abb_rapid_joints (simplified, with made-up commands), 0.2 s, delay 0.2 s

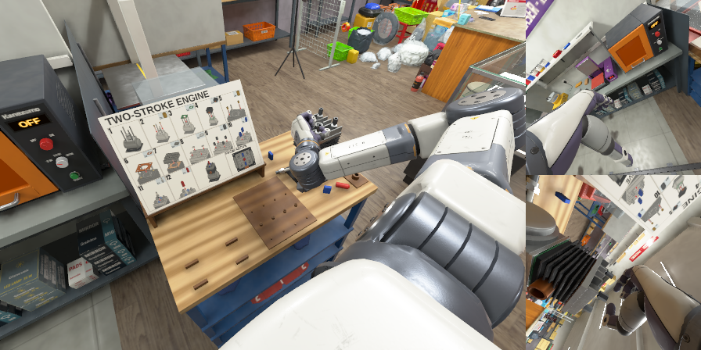R joints 9 88 -46 123 -22 -91 30, 421 -593 273, 2 -100 -2, 100 2 1, 13, tips 18 27 106, 17 66 108, 7 44 74, -9 40 66, -21 39 59. L joints -7 88 55 110 92 -100 19, 394 467 515, 0 0 -100, -100 0 0, 96, tips 15 12 123, 21 -106 124, 4 -106 125, -13 -107 122, -28 -104 102. Torso joints 775. Base. Head -44 47. Camera 107 -55 687, 49 -48 -73, -70 -72 0
T_ROB_R: MoveAbsJ [9.0,88.1,-45.5,122.7,-22.2,-90.9,30.2], v10, fine, tool0;
T_ROB_R: g_MoveTo 13.2;
T_ROB_R: Set_thumb [17.7,26.9,106.2];
T_ROB_R: Set_index [17.3,66.4,107.7];
T_ROB_R: Set_middle [6.5,43.7,74.0];
T_ROB_R: Set_ring [-9.5,40.1,65.5];
T_ROB_R: Set_little [-20.9,39.2,59.2];
T_ROB_L: MoveAbsJ [-6.9,88.2,54.5,110.1,92.4,-100.4,18.9], v10, fine, tool0;
T_ROB_L: g_MoveTo 96.0;
T_ROB_L: Set_thumb [15.0,12.0,123.1];
T_ROB_L: Set_index [21.1,-105.6,124.2];
T_ROB_L: Set_middle [4.0,-106.2,125.3];
T_ROB_L: Set_ring [-12.6,-106.9,121.5];
T_ROB_L: Set_little [-28.2,-104.4,102.2];
Set_torso [775.5];
Set_base [0.0,0.0,0.0];
Set_head [-44.1,46.9];

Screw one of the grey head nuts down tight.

T_ROB_R: MoveAbsJ [9.2,87.9,-45.3,123.3,-22.1,-91.4,29.5], v20, fine, tool0;
T_ROB_R: g_MoveTo 13.1;
T_ROB_R: Set_index [17.3,67.2,106.9];
T_ROB_R: Set_middle [6.5,43.4,73.6];
T_ROB_R: Set_ring [-9.5,40.2,65.6];
T_ROB_R: Set_little [-20.7,39.2,59.3];
